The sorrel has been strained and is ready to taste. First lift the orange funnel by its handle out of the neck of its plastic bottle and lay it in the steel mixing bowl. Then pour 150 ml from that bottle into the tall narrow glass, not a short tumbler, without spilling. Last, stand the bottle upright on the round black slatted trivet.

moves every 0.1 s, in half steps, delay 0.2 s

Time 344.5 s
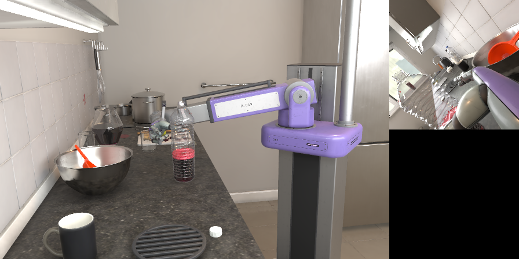C513 R472574569571510431430500428093t515490622i524603619m507605623r492531579l482532570e480568621

Ri498500500m498500500r496552541l491538534
Rr497565526l489559524
Rr499550507l493550507
Rr500523498l497532494
Rr500511497l501515493
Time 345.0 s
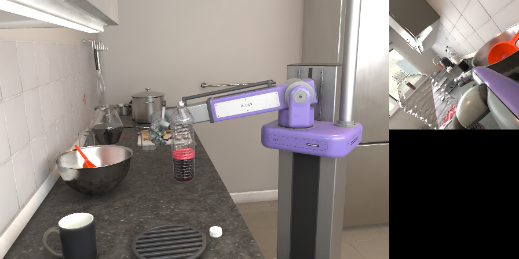C513 R472574569571510431430500428093t515490622i522603619m505605623r487588623l472579606e480568621

R502500498l501507496
R514502485
R527502471
R541504456
R548506453
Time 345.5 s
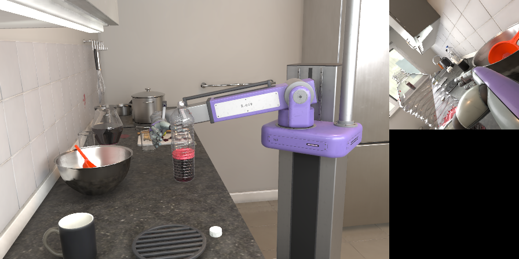C513 R473575567571510431430500428093t515490622i522603619m505605623r487606619l472601598e480569620

R547506455
R540504462
R529502471
R520502480
hold
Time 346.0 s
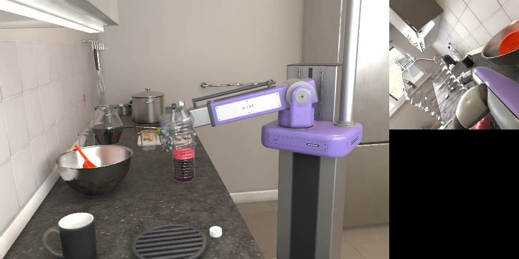C513 R483576557571510431430500428093t515490622i522603619m504605623r487606619l472601598e490569611

R504500496
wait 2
Rt500504500m500497500r500496500l500498501
Rt500505500m500495500r500494500l500497502
Rt500505500
Rt500504500m499495500r500495500
Rt500504500m499495500r500494500l500498501
